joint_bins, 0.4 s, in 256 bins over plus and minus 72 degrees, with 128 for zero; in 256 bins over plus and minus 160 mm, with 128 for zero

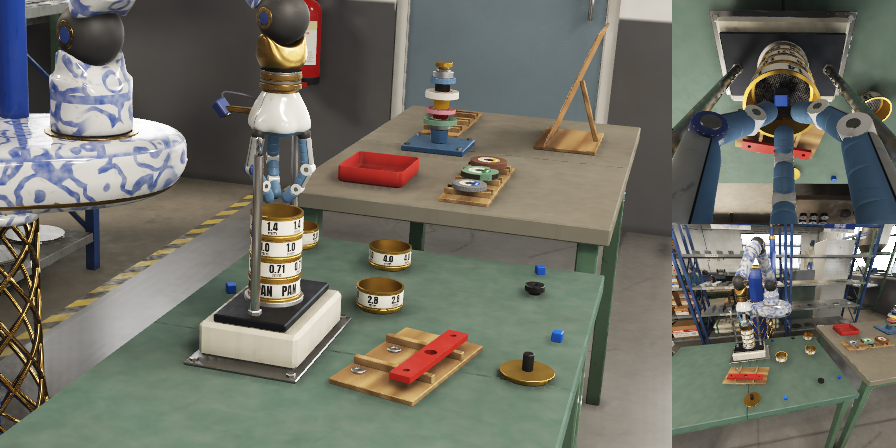R joints 61 32 -3 101 2 47 -88, 273 -418 973, 0 0 -100, 91 41 0, 15, tips 0 -15 147, 13 8 147, -13 8 147. Torso joints 590. Base. Camera -175 -1935 1384, 32 90 -28, 95 -32 4

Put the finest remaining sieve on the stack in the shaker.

124 110 127 158 128 116 136 107 128 110 128 143 137 128 113 137 128 128 128 128 128
